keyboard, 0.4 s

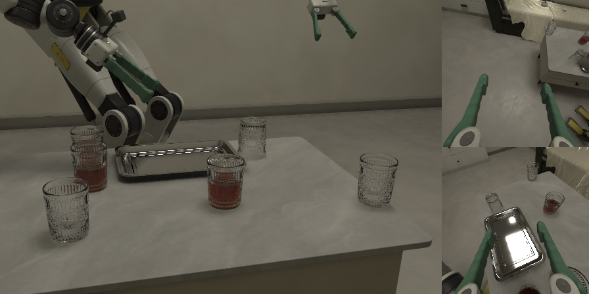R -166 265 1145, 77 64 -1, 0 -1 -100, 100. L 408 196 1752, 25 65 -72, -95 4 -30, 124. Camera 468, 1 34 94, 100 -2 0

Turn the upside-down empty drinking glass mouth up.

R> d82 f24 w40 q4 l2
